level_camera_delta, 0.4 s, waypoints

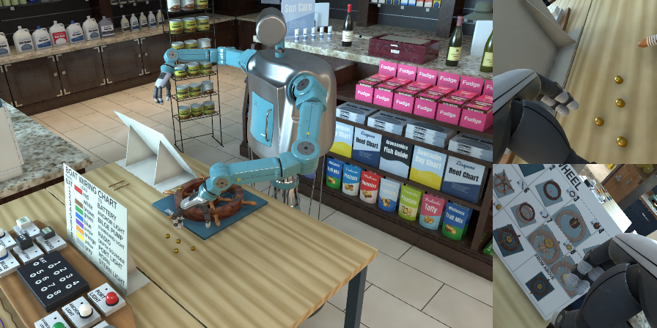R -428 727 2081, 0 100 0, -51 0 -86, 32, tips 15 23 124, 21 71 126, 4 71 125. L -202 872 1225, 0 100 0, 100 0 -5, 80, tips 15 0 125, 21 -93 126, 4 -97 125. Base. Camera 991, -1 47 88, 100 3 0

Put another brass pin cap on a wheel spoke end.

R500500500500500500499t500500500i500500500m500500500 L434524551499486500469t500484500i500515500m500520500 B500500500
